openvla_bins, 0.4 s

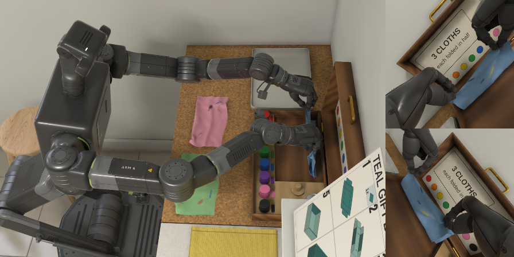R 381 61 1620, 44 60 67, 84 -54 -6, 0, tips 14 39 125, 23 48 125, 7 51 126, -10 43 56, -22 42 51. L 395 -77 1734, 43 60 67, -85 2 53, 0, tips 15 -38 125, 25 -48 125, 7 -50 126, -10 -43 56, -22 -42 51. Base. Camera 1433, -8 -64 -77

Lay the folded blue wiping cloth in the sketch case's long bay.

113 137 141 129 122 133 0 128 128 128 128 128 128 128 128 128 128 128 128 128 128 128 113 137 141 129 122 133 0 128 128 128 128 128 128 128 128 128 128 128 128 128 128 128 128 128 128
